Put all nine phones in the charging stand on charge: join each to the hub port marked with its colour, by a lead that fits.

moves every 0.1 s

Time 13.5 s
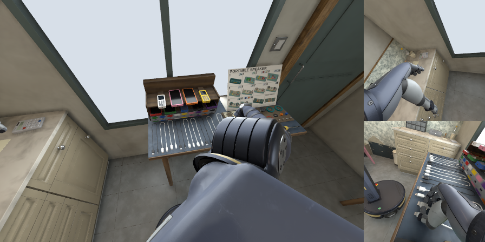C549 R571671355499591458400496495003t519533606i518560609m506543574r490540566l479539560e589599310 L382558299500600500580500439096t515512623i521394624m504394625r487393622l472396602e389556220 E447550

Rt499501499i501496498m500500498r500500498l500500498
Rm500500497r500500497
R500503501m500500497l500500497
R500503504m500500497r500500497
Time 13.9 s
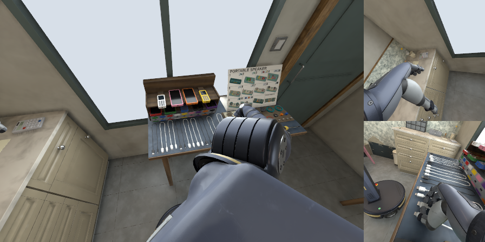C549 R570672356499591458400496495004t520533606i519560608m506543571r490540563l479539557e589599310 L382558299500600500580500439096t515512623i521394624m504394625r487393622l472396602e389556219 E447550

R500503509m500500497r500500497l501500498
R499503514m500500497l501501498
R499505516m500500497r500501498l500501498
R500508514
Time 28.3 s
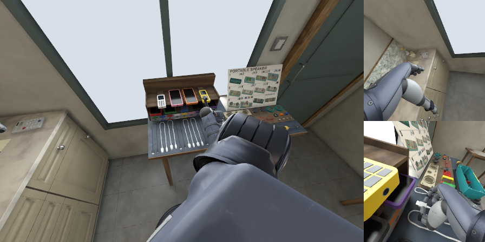C549 R559667396497590543599496516004t519533607i519559609m506546563r490543556l478542551e549630291 L382558299500600500580500439096t515512623i521394624m504394625r487393622l472396602e389556219 E447550

hold
hold
hold
hold
R499500508
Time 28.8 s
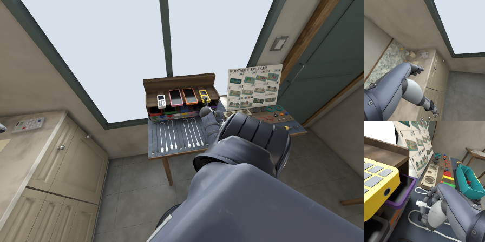C549 R559667396497590543599496516004t519533607i519559609m506546563r490543556l478542551e549630291 L382558299500600500580500439096t515512623i521394624m504394625r487393622l472396602e389556219 E447550

R499501515
R499500514
R498500509
R499500506
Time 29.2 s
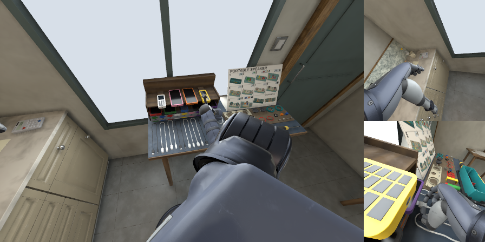C550 R559667402497590543599496516004t519533607i519559609m506546563r490543556l478542551e548629296 L382558299500600500580500439096t515512623i521394624m504394625r487393622l472396602e389556219 E447550

R499500504
R499499503
R500500503
R500501503501500500500
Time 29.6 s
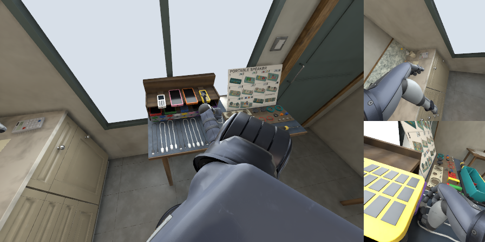C549 R559667403497590543599496516004t519533607i519559609m506546563r490543556l478542551e548628298 L382558299500600500580500439096t515512623i521394624m504394625r487393622l472396602e389556219 E447550

R499500503502500501500
R499500503504500501500i501493496
R499500503506500501500t501508496i501492495
R498500503508500501500t501509496i501491495
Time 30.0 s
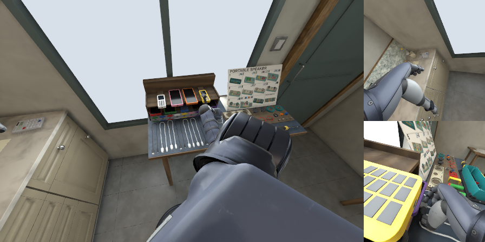C549 R558667404496588547599496516004t518533606i518559609m506546563r490543556l478542551e547629297 L382558299500600500580500439096t515512623i521394624m504394625r487393622l472396602e389556219 E447550

R498500504508500502500t502510495i502490494
R499501503505500501500t502511495i502489494
Rt502513494i503488493
R499500503501500500500
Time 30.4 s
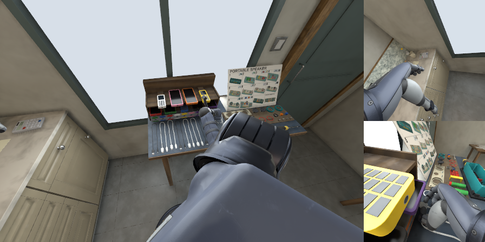C549 R558667405495583555599496515004t518533606i519559609m506546563r490543556l478542551e547629295 L382558299500600500580500439096t515512623i521394624m504394625r487393622l472396602e389556220 E447550

hold
Rt502512494i500487493
hold
R499500502t502509495i499489494
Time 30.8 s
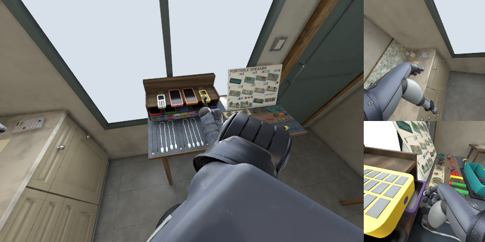C549 R558667405495583555599496515004t517534606i520559609m506546563r490543556l478542551e547629295 L382558299500600500580500439096t515512623i521394624m504394625r487393622l472396602e389556219 E447550

R500500501t501503498i501496498
R501501499t501500500i501500500
Rt500498500i502502500
R500501498498500500500t500496501i501504500
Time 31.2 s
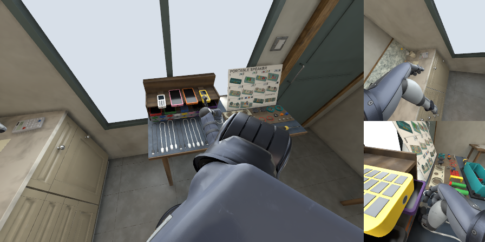C549 R558667405495583555599496515006t518532606i520560609m506546563r490543556l478542551e547629294 L382558299500600500580500439096t515512623i521394624m504394625r487393622l472396602e389556219 E447550

R501502496494500499500t500496502i501504500
R501503494491500499500t500498500i501504500m500500501r500500501l500500501
R502503492490500498500t500500499i499502500m500499505r500500503l501498503e504497505
R502503492491500498500i498501499m500498507r500499503l500499503
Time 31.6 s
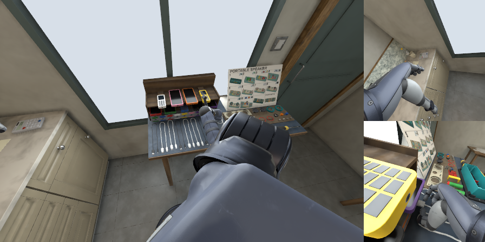C549 R559669402496589545599496515011t518529607i521565609m506545565r490543557l478541552e548629296 L382558299500600500580500439096t515512623i521394624m504394625r487393622l472396602e389556219 E447550

R501502495495500499500i498500499m500498508r500498506l501498505
R500500499498500500500i498500499m500500506r500499504l500500503
Rm500500504r500501503l500500503
Rr500500502l500500502
